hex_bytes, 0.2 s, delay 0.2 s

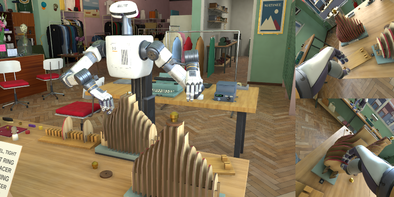R -221 422 1322, 7 100 0, 95 -7 -31, 2, tips 16 40 123, 22 58 124, 5 57 122, -10 40 66, -21 39 59. L 206 337 1273, 0 100 0, 7 0 100, 23, tips 15 -28 124, 23 -66 126, 6 -66 125, -10 -40 66, -22 -39 60. Base. Camera 637, 0 26 97, 100 1 0

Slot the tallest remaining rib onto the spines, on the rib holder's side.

80C7FD8067B98027FFFFF800800800800800800800800800800800800800800800800800800800800800C30800800800800800800800800800800800800800800800800800800
